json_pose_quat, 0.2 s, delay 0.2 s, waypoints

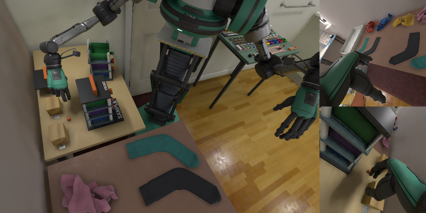R 449 -440 903, 3 -5 -100, 72 69 -1, 32, tips 15 24 124, 23 70 126, 7 70 125, -10 40 66, -21 39 59. L 380 430 1175, 0 0 -100, -100 0 0, 96, tips 15 12 123, 21 -106 124, 4 -106 126, -13 -107 122, -28 -104 102. Base. Camera 829 51 1599, -60 -5 -80, -32 93 18
{"right": {"position": [0.449, -0.440, 0.903], "rotation": [0.025, 0.392, 0.920, -0.018], "gripper": 0.032, "thumb": [0.015, 0.024, 0.124], "index": [0.023, 0.070, 0.126], "middle": [0.007, 0.070, 0.125], "ring": [-0.010, 0.040, 0.066], "little": [-0.021, 0.039, 0.059]}, "left": {"position": [0.380, 0.430, 1.175], "rotation": [0.002, -0.707, 0.707, 0.001], "gripper": 0.096, "thumb": [0.015, 0.012, 0.123], "index": [0.021, -0.106, 0.124], "middle": [0.004, -0.106, 0.126], "ring": [-0.013, -0.107, 0.122], "little": [-0.028, -0.104, 0.102]}, "base": [0.000, 0.000, 0.000]}

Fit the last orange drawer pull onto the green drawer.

{"right": {"position": [0.517, -0.402, 0.879], "rotation": [0.029, 0.390, 0.920, -0.018], "thumb": [0.015, 0.023, 0.124], "middle": [0.007, 0.071, 0.125]}, "left": {"rotation": [0.000, -0.707, 0.707, 0.000]}}
